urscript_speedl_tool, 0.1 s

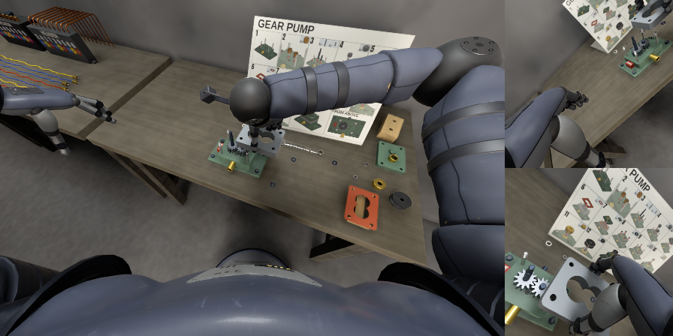R 26 390 351, 1 100 0, 39 0 92, 87, tips 15 -4 125, 24 98 125, 6 98 125, -10 42 56, -22 42 51. L -391 316 290, 0 100 0, -52 0 -86, 96, tips 15 12 123, 21 -106 124, 4 -106 125, -13 -107 122, -28 -104 102. Base. Head 1 58. Camera 1410, 0 85 52, 100 0 0

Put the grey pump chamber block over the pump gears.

speedl(in_tool([0.215, 0.004, -0.057, -0.03, 0.06, -0.07]), a=5) # right
rq_move(65) # right
set_thumb([0.000, 0.000, 0.000]) # right
set_index([0.000, 0.000, 0.000]) # right
set_middle([0.000, 0.000, 0.000]) # right
set_ring([0.000, 0.000, 0.000]) # right
set_little([0.000, 0.000, 0.000]) # right
speedl(in_tool([0.000, 0.000, 0.000, 0.00, 0.00, 0.00]), a=5) # left
rq_move(0) # left
set_thumb([0.000, 0.000, 0.000]) # left
set_index([0.000, 0.000, 0.000]) # left
set_middle([0.000, 0.000, 0.000]) # left
set_ring([0.000, 0.000, 0.000]) # left
set_little([0.000, 0.000, 0.000]) # left
set_base([0.000, 0.000, 0.00])
set_head([0.00, 0.00])
